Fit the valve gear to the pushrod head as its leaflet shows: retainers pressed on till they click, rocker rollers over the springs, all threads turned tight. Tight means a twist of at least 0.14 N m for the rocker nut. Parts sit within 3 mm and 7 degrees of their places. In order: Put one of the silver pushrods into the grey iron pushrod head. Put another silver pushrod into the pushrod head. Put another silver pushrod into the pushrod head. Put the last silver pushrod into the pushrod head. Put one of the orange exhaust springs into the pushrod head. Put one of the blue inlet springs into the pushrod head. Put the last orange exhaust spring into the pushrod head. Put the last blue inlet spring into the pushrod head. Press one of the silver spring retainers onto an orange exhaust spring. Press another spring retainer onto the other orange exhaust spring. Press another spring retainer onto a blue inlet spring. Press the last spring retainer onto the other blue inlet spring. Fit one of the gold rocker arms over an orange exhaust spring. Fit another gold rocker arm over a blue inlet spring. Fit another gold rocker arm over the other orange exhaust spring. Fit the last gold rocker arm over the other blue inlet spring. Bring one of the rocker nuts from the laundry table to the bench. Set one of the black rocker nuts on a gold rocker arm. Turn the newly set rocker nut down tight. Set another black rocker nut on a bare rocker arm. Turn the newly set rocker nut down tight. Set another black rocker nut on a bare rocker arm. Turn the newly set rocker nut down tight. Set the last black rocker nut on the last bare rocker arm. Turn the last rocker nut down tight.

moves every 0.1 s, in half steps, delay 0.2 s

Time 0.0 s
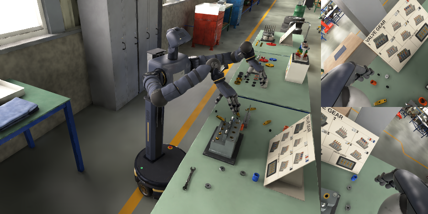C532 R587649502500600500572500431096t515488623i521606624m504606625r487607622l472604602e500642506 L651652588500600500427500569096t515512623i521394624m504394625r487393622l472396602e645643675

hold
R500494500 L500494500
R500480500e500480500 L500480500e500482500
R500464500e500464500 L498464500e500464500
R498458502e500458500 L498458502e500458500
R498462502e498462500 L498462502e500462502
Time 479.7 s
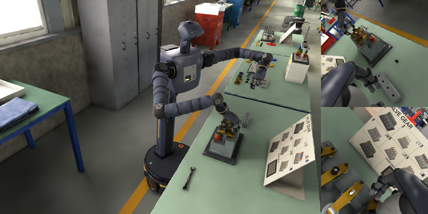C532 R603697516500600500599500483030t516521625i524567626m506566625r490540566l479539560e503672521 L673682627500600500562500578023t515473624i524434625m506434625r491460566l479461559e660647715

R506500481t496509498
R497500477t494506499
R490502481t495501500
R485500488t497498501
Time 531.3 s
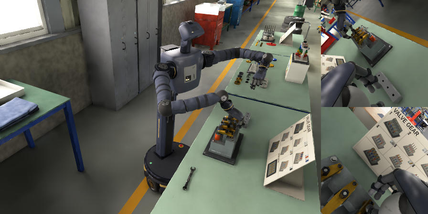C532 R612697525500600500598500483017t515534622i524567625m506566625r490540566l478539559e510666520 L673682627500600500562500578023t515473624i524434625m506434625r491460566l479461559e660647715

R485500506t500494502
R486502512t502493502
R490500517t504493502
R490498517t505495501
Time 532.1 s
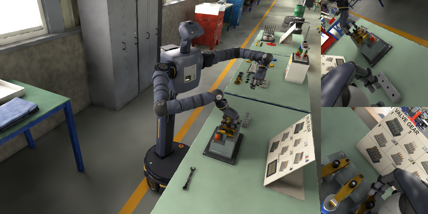C532 R605697528500600500599500483027t516524625i524567625m506566625r490540566l478539559e504666520 L673682627500600500562500578023t515473624i524434625m506434625r491460566l479461559e660647715

hold
R502498500
Rt500502500i499499500m500499500
Rt501511498i499495499m500495498r500500499l501500499
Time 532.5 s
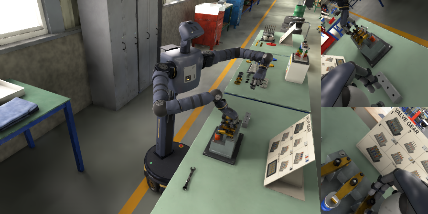C532 R604697527500600500599500483024t515527624i524567625m506566625r490540566l478539559e503666520 L673682627500600500562500578023t515473624i524434625m506434625r491460566l479461559e660647715

Rt500504499i500498499m500498499r500500501l501500500
R500500502t501512497i499493499m500494498r500500498l501500498
R500500502500480500500t500499500i500500501m500500501r500500501l500500501
R498500500500446500500t500507498i499497499m500497499r500501498l500500499
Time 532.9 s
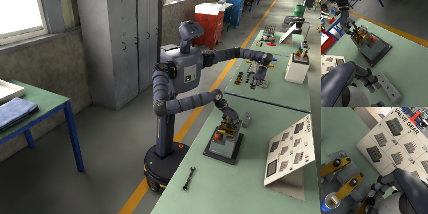C532 R605697527500600500599500483014t516534623i523563624m506563624r490540566l479539559e503666520 L673682627500600500562500578023t515473624i524434625m506434625r491460566l479461559e660647715

R500500498500422500500t499494502i501503501m500503502r500500501l500500501
R500500498500416500500
R500500498500414500500t499492502m500503501
R502500498500414500500t500497501m500501500
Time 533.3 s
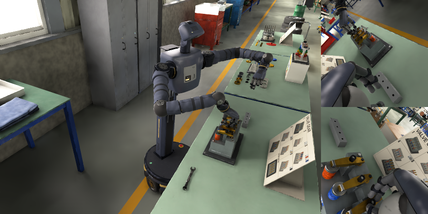C532 R604697528500600500597500526013t515534623i523562625m506562625r490540565l479539559e504666520 L673682627500600500562500578023t515473624i524434625m506434625r491460566l479461559e660647715

R502500498500414500500t500499500
R500500500500414500500
R500500500500414500500
R500500498500414500500e582470518
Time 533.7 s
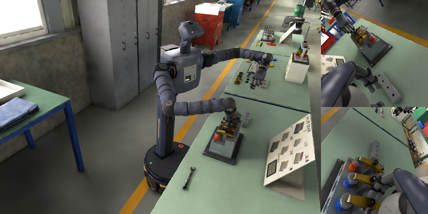C532 R605697527500600500560500580020t515529625i524564626m506564625r490540566l479539559e516666521 L673682627500600500562500578023t515473624i524434625m506434625r491460566l479461559e660647715

R500500500498434500500
R500498500498470500500
hold
hold
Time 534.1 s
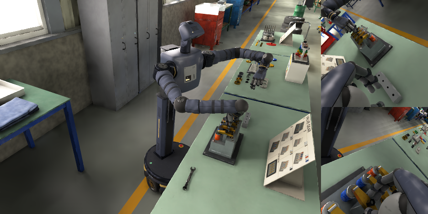C532 R605697527501600500511500599019t515529624i524564626m506564625r490540566l479539559e532662524 L673682627500600500562500578023t515473624i524434625m506434625r491460566l479461559e660647715

hold
hold
Rt500504500i500495500m500496500
Rt500505500i500494500m500495500
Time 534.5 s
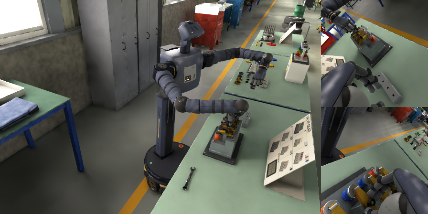C532 R605697527500600500510500599019t515529624i524564626m506564625r490540566l479539559e533662525 L673682627500600500562500578023t515473624i524434625m506434625r491460566l479461559e660647715

Rt500505500i500494500m500495500
Rt500505500i500494500m500495500
Rt500505500i500494500m500495500
Rt500501499i499498499m500499499
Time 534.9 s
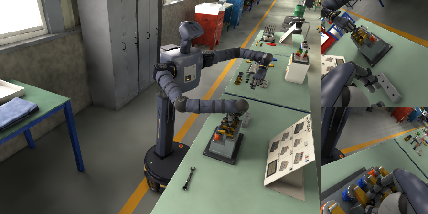C532 R605697527500600500510500599010t515534625i524558626m506559625r490540566l479539559e533662525 L673682627500600500562500578023t515473624i524434625m506434625r491460566l479461559e660647715

Rt501507498i499496498m500497498r500500499
Rt501513495i498494497m499495497r500500497l500500497
R500500498500506500500t502515495i498493497m499494497l501500497
R500500500500538500500t501511497i498494498m500495498r500500497
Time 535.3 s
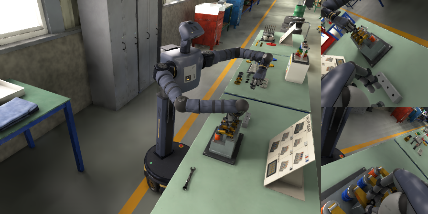C532 R605697527500600500510500599007t515535624i524556626m506558625r490540565l479539559e533662525 L673682627500600500562500578023t515473624i524434625m506434625r491460566l479461559e660647715

R500500502500572500500r500500497l501501498
R498500502500588500500i499494498m500495498l501500498
R500500500500590500500r500500497l500500498
R500500500500590500500t501511496m499493497r500500497l500500498e421504488
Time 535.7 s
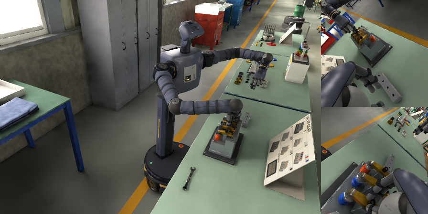C532 R604697527500600500546501589006t515536624i523555625m507558625r490540562l479540556e525664522 L673682627500600500562500578023t515473624i524434625m506434625r491460566l479461559e660647715

R500500500500592498500t501513495i499494497m499492496l500500498
R500500500500592498500t501511496i499495498m500493497r500501498l500501498
R500500500500590500500t501512496m500492497r500501498
R502498502500590500500t501514495i498494498m500492496l500501499
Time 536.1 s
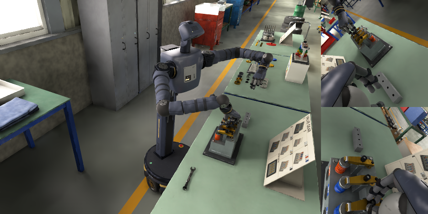C532 R604697528500600500592501538004t515537624i524555625m506558625r490540559l479540553e508666520 L673682627500600500562500578023t515473624i524434625m506434625r491460566l479461559e660647715

R502498502500592498500m500491496r499501499l500501499
R502500502500592498500
R502498500500590500500t503513495r500501499l500501499
R502498500502590500500
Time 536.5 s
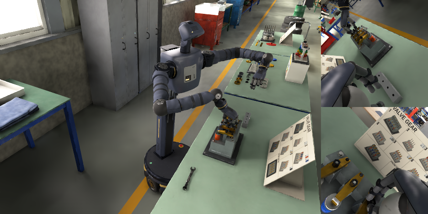C532 R604697528500600500596500471004t513537624i524554625m506558625r490541557l478541552e503665519 L673682627500600500562500578023t515473624i524434625m506434625r491460566l479461559e660647715

R502498500500592500500e571500509
R502498500500592502500t506513495i499497498m499490495r499502499
R502498500500592502500e585490516
R500498498500592502500t509513496i499498500m499489495e581460514
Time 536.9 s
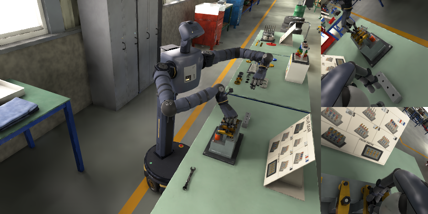C532 R605697528500600500555500416003t511538623i523552624m507559626r490542556l478542551e514666521 L673682627500600500562500578023t515473624i524434625m506434625r491460566l479461559e660647715

R500498498500592502500e575436513
R500498498502592502500e573412517
R496498498502586500500t503512496i500501500m498486494e562404520 Le500502500
R494498499500554500500e535440514
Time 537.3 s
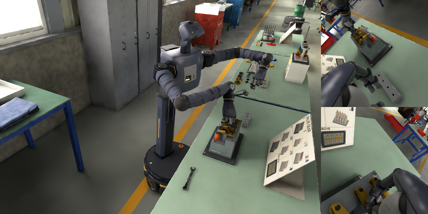C532 R606697528500600500488500401002t516539623i523550624m507561626r489543556l478542551e532659524 L673682627500600500562500578023t515473624i524434625m506434625r491460566l479461559e660647715

R494498503500518502500t498510497i499495498
hold
R498500504502500500500t494509497
Rt495507497i499497499m500492496
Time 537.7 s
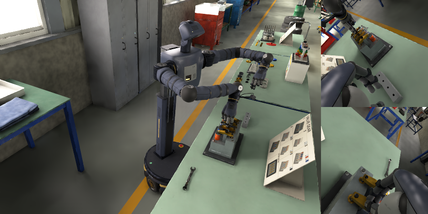C532 R606697527500600499457499410000t521541623i523551624m505557625r489543556l478542551e540646527 L673682627500600500562500578023t515473624i524434625m506434625r491460566l479461559e660646715

Rt499503499i500499500m500497499e498494500
Rt500499500i500501500m500501500
Rt500498500i500503500m500502500
Rt500497500i500504500m500503500e500496500
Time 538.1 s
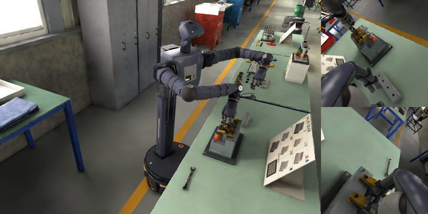C532 R606697527500600499456500410000t521540623i523551624m505557625r489543556l478542551e540645527 L673682627500600500562500578023t515473624i524434625m506434625r491460566l479461559e660647715

Rt499496500i500505500m500504500
Rt496492501i500510501m501506500r500498504l500498504
Rt495493501i500511501m501503500r500499504l500499503
Rt495495501i501510501r500498507l501498506
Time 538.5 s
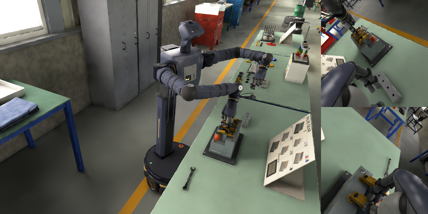C532 R606697528500600500457500410007t521537623i523556624m505562626r489543556l478542551e540644527 L673682627500600500562500578023t515473624i524434625m506434625r491460566l479461559e660647715

Ri501503500r500500504l501500503
Rt498499500i501499500m501500500r500500504l500500503
Rr500500502l500500502e498492500
R500500500500492500500r500500502e496478500
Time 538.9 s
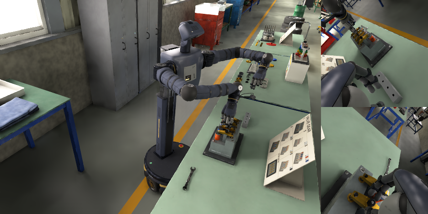C532 R605697528500600500457500410019t516530625i524566625m506564626r490541562l478540557e540644527 L673682627500600500562500578023t515473624i524434625m506434625r491460566l479461559e660647715

R498500500500460500500e471468488
R496498500500426500500r500500501l501500501
R496498500500412500500r500499501
R496500502500408500500e424488475
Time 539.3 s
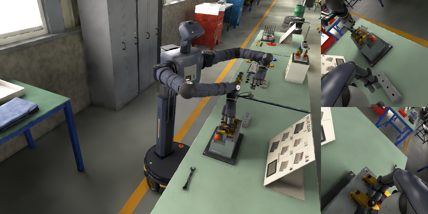C532 R606697528500600500477500403019t515530624i524564625m507564626r490541564l478540558e538640526 L673682627500600500562500578023t515473624i524434625m506434625r491460566l479461559e660647715

R498500500500408500500r500499501l500499501
R498500500502408500500
R498500500502408498500e417502486
R498500500500408498500
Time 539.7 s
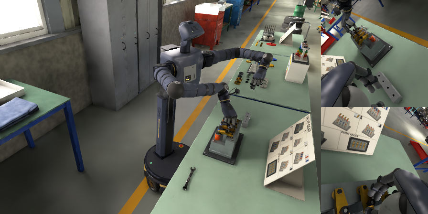C532 R605697528499600500545500411019t515530624i524564625m507564626r490540566l479539559e521638520 L673682627500600500562500578023t515473624i524434625m506434625r491460566l479461559e660647715

R498498500500412498500
R498498498502416498500
R500500498502420498500
R500500496502424498500
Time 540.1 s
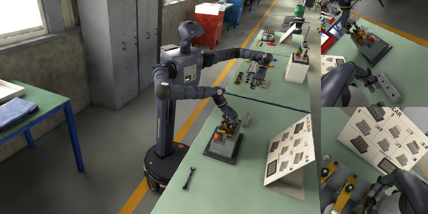C532 R604697528499600499592501460019t515530624i524564625m507564626r490540566l478539560e506639518 L673682627500600500562500578023t515473624i524434625m506434625r491460566l479461559e660647715

R500498496500438498500
R502498498500466498500
hold
hold
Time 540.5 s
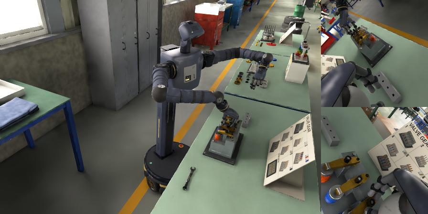C532 R605697527500600500600500510019t515530624i524564625m507564626r490540566l478539560e501642518 L673682627500600500562500578023t515473624i524434625m506434625r491460566l479461559e660647715

Rt500502500i500498500m500497500
Rt500505500i500495500m500494500
hold
Rt500504500i499495500m500494500
Rt500504500i499495500m500494500
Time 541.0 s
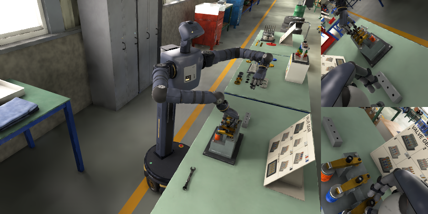C532 R605697528500600500599500512015t515532624i524562625m507562626r490540566l478539560e502643518 L673682627500600500562500578023t515473624i524434625m506434625r491460566l479461559e660647715

Rt500499500i500495500m500499499
Rt500502499i500499499m500497498
Rt500509497i499497498m499495497r500500499l501501499
Rt501514496i499496498m499493497r500500497l501500497
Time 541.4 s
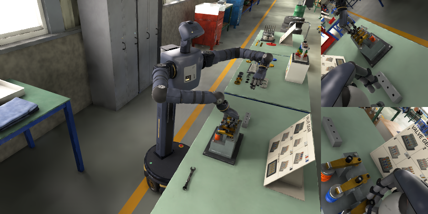C532 R605697527500600500599500512008t515534625i524557626m507557626r490540566l478539560e502643518 L673682627500600500562500578023t515473624i524434625m506434625r491460566l479461559e660647715

hold
R500500500500502500500i499495498r500500497l501500497
R500500502500522500500t501511496r500500497l501501497
R500500502500550502500e500472502
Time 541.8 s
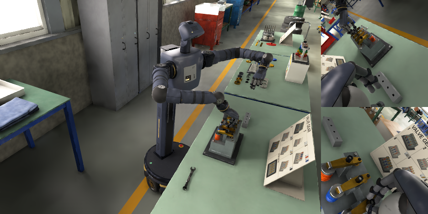C532 R605697527500600500599500512005t515536624i524557625m506556625r490540564l479539557e502643518 L673682627500600500562500578023t515473624i524434625m506434625r491460566l479461559e660647715

R500500502500564500500r500500497l500500498
R500500502500566500500t503511497r500501497l500500498
R500500500500566500500t505512496m500493497l500500498
R502500500500566500500t506513495i499494498m500491496r500501498l500501498
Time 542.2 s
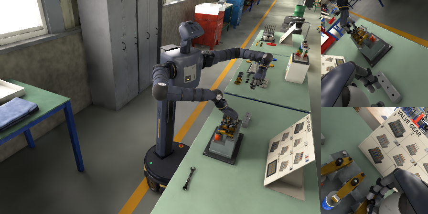C532 R604697528500600500598500480005t513536624i524557625m506557625r490540561l479540555e502639518 L673682627500600500562500578023t515473624i524434625m506434625r491460566l479461559e660647715

R502500502500566500500t506515495i498493498m500490496r500501498
R503498504500566500500t506516495m500493497l500501499e554488506
R504500502500568500500r500501499l500501499
R504500502502568500500i498493497r500501499
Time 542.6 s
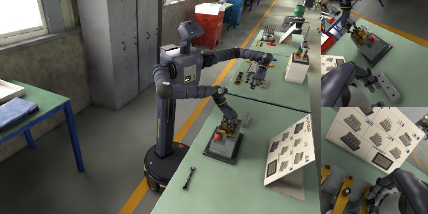C532 R604697528500600500572500431004t514537623i524556625m506555625r490541557l478541552e512637519 L673682627500600500562500578023t515473624i524434625m506434625r491460566l479461559e660647715

R502500502502566502500
R502500500502564502500t508515494m499490495r499501499e561494515
R500500500500544500500
R500500502500518500500t511516494i498494498
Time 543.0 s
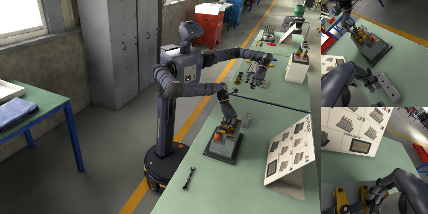C532 R605697528500600500536500407004t511537624i524555625m507557626r490542556l478541551e521637520 L673682627500600500562500578023t515473624i524434625m506434625r491460566l479461559e660647715

hold
Ri498492497m500492496
Rt509513496i498492497m500497499
Rt503505499i499496499m500501501
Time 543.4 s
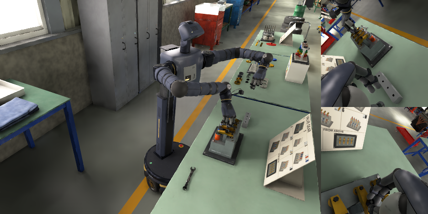C532 R604697528500600500516500401002t512538623i524557625m505552624r489543556l478541551e527636522 L673682627500600500562500578023t515473624i524434625m506434625r491460566l479461559e660647715

Rt500499500i500501500m500503501
Rt500498500i500502500m500504501
Rt500497500i500503500m500506501
Rt501496500i500504500m500507501
Rt502493500i500507499m500513501r500500503l500499502
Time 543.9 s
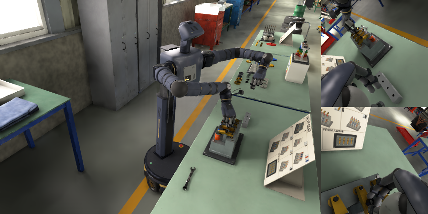C532 R604697528500600500516500401004t511536623i524559625m505552623r489543556l478541551e527636522 L673682627500600500562500578023t515473624i524434625m506434625r491460566l479461559e660647715

Rt503494501i500505500m501513502r500499504l501498505
Rm501509501r500498507l500499504
Rm501502501
Rt501499500r500501503l500500502
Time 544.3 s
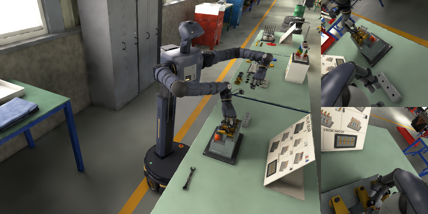C532 R605697528500600500516500401019t513530624i524565625m505564625r490542558l478540553e527636522 L673682627500600500562500579023t515473624i524434625m506434625r491460566l479461559e660647715

Rm500498500r500500502
Rr500500502
R500496500r500499503l501500502
R500492500r500500502
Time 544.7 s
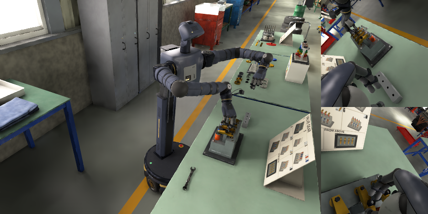C532 R605697528500600500516500401023t515528624i524566625m506566626r490541564l478540557e527636522 L673682627500600500562500579023t515473624i524434625m506434625r491460566l479461559e660647715

R498490500r500500501
R498488500l500500501
hold
Rl500499501
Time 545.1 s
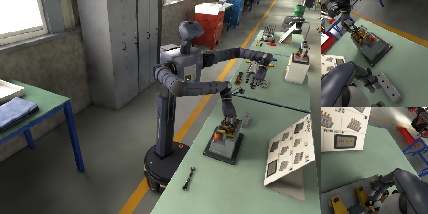C532 R605695528500600500516500401023t515528624i524566625m506566625r490541566l479540559e527636522 L673682627500600500562500578023t515473624i524434625m506434625r491460566l479461559e660647715

hold
hold
R498480500500498500500
R490462499500492500500
R469466492500478500500
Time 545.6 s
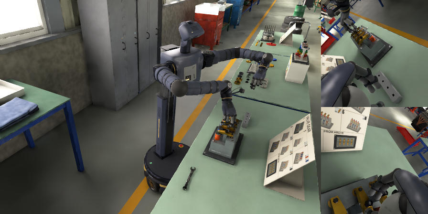C532 R605694528500600500517500401023t515528624i524566625m506566625r490541566l478539560e526635522 L673682627500600500562500578023t515473624i524434625m506434625r491460566l479461559e660647715

R443480485500462500500
R426486481500448500500
R416490478500440500500e356504493
R414492480500438500500
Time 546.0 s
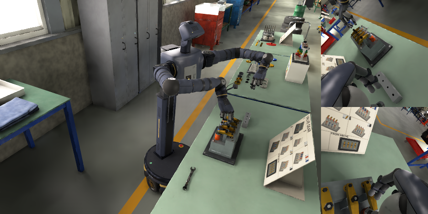C532 R596688526500600500538500407023t515528624i524566625m506566625r490541566l478539560e515633520 L673682627500600500562500578023t515473624i524434625m506434625r491460566l479461559e660647715

R414492480502438500500
R416492480502438500500
R416492480500438500500
R414494478500438500500
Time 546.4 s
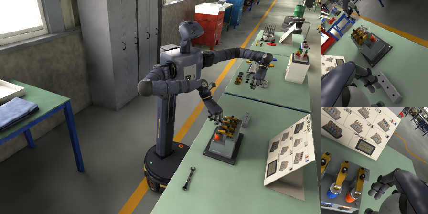C532 R577686521500600500576500435023t515528624i524566625m506566625r490541566l478539560e482636521 L673682627500600500562500578023t515473624i524434625m506434625r491460566l479461559e660647715

R414494478500438502500
R416492478500438502500
R416492478500438500500
R416494478502438500500
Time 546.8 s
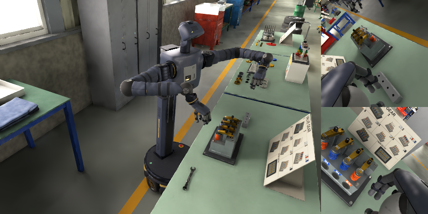C532 R558684517500600500597500477023t515528624i524566625m506566625r490541566l478539560e458641531 L673682627500600500562500578023t515473624i524434625m506434625r491460566l479461559e660647715

R418494478502438500500
R428494481500444502500
R437494484500452502500
R451496488502462502500
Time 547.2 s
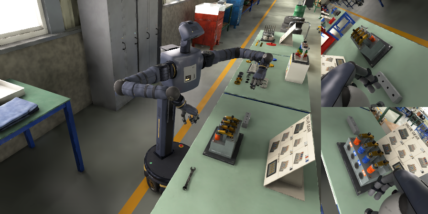C532 R540683512501600500598499522023t515528624i524566625m506566625r490541566l478539560e448645538 L673682627500600500562500578023t515473624i524434625m506434625r491460566l479461559e660647715

R467498492502474502500
R482500496500486502500
hold
hold
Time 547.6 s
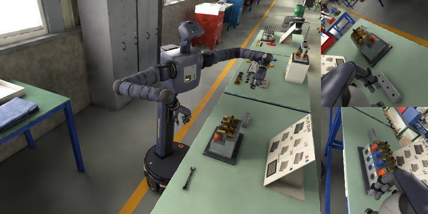C532 R531682510501600500589499545023t515528624i524566625m506566625r490541566l478539560e446645539 L673682627500600500562500578023t515473624i524434625m506434625r491460566l479461559e660647715

R500500500500500502500
hold
hold
hold
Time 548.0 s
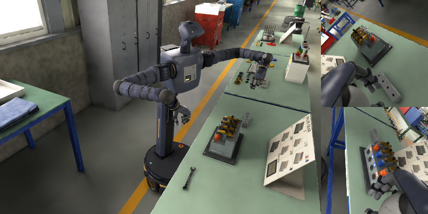C532 R530682510500600500589500546023t515528624i524566625m506566625r490541566l478539560e446645539 L673682627500600500562500578023t515473624i524434625m506434625r491460566l479461559e660647715

hold
hold
hold
hold
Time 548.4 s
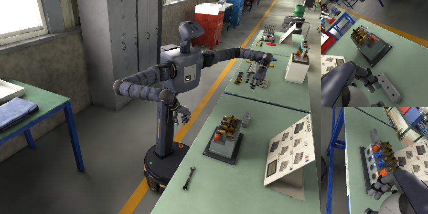C532 R530682510500600500589500546023t515528624i524566625m506566625r490541566l478539560e447645539 L673682627500600500562500578023t515473624i524434625m506434625r491460566l479461559e660647715

hold
hold
